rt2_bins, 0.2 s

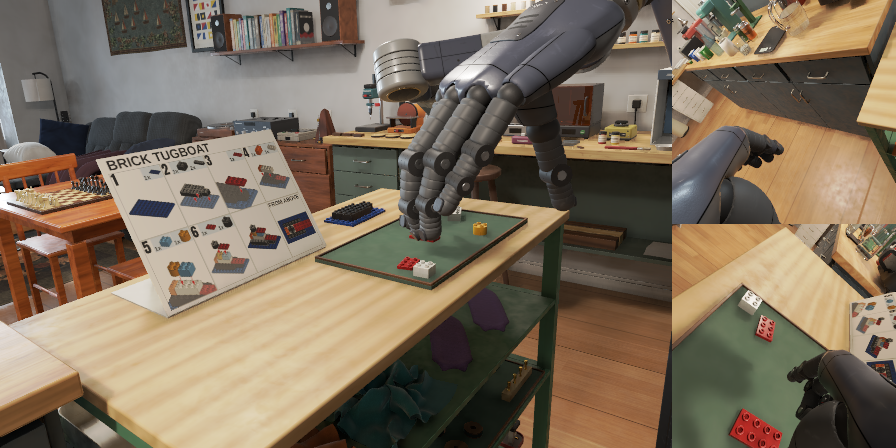R 256 -442 73, 0 0 -100, 83 56 0, 71, tips 15 -12 123, 16 105 124, 6 43 78, -10 40 66, -22 39 59. L 535 284 296, 0 0 -100, -100 0 0, 96, tips 15 12 123, 21 -106 124, 4 -106 125, -13 -107 122, -28 -104 102. Base. Camera 731 606 396, -23 -93 -29, -96 26 -6

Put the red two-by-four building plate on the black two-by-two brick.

0 128 128 127 128 128 128 73 128 131 128 128 125 128 128 128 127 128 128 128 128 128 128 128 128 128 128 128 128 0 128 128 128 128 128 128 128 128 128 128 128 128 128 128 128 128 128 128
